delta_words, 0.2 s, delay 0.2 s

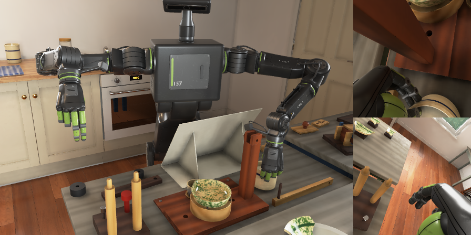R -277 385 835, -1 100 1, 31 1 -95, 72, tips 15 3 125, 24 90 126, 6 90 125, -10 40 66, -21 39 60. L 362 645 1028, 12 91 40, 25 -42 87, 5, tips 15 -36 124, 24 -55 125, 7 -56 126, -10 -40 62, -21 -40 56. Base. Camera 1483, 1 37 93, 100 -3 0

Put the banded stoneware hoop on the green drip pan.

R right 0 tipaway 0 open 1t500500500i500501500r500500500l501501499 L left 1 up 94 near 1 tipaway 0 close 5t502481492i498509496m499511495r500499496l500500497
